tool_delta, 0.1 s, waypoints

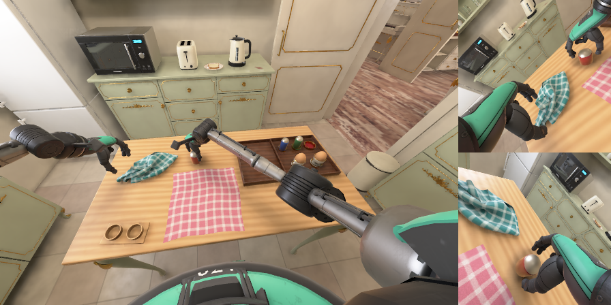R -153 514 464, 0 100 -1, -60 1 80, 64, tips 15 7 125, 24 86 125, 6 86 125, -10 40 66, -22 39 60. L -385 421 342, 1 100 0, -5 0 -100, 62, tips 15 -8 125, 24 -85 125, 7 -85 125, -10 -40 66, -21 -39 59. Base. Head -8 46. Camera 565, 0 74 68, 100 0 0

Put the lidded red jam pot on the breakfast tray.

R500500510500500500497t500502500i499498500m500498500r500500500l501500498 L501500500500500500499t500500500i500500500m500500500r500500499l500500499 B500500500 E500499
